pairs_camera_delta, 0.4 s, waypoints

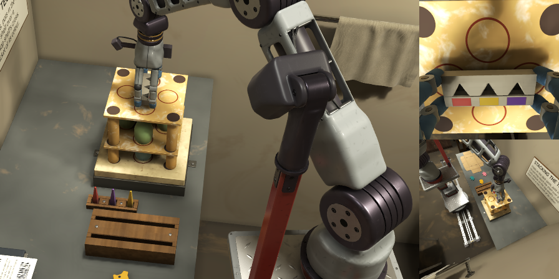R -154 -132 1571, -10 70 71, 6 -71 71, 99, tips 18 -58 147, 18 57 147, -18 57 147, -18 -58 147. Base. Camera 2054, 9 -70 -70

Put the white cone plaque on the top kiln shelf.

position x=-1 y=+6 z=+7 grip=-14 thumb thumb_x=+0 thumb_y=+3 thumb_z=+1 index index_x=+0 index_y=-5 index_z=+1 middle middle_x=+0 middle_y=-5 middle_z=+1 ring ring_x=+0 ring_y=+6 ring_z=+1 | base forward=+0 left=+0 turn_left=+0.0
